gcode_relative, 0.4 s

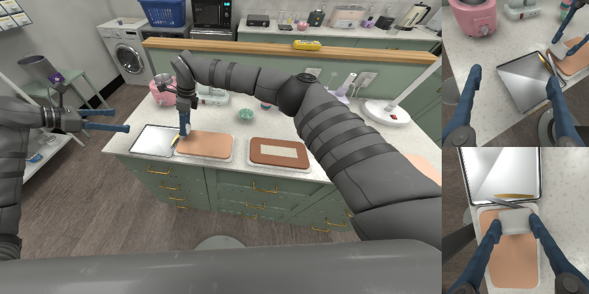R 566 133 77, -4 20 -98, 99 -13 -6, 53. L 556 382 137, 56 -60 -58, -73 -68 0, 124. Camera 95 -3 530, 62 -3 -79, -4 -100 0

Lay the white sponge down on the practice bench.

T1 G91 G1 X3.8 Y19.7 Z-12.7 A-0.1 B-0.1 C-0.1 S52.8
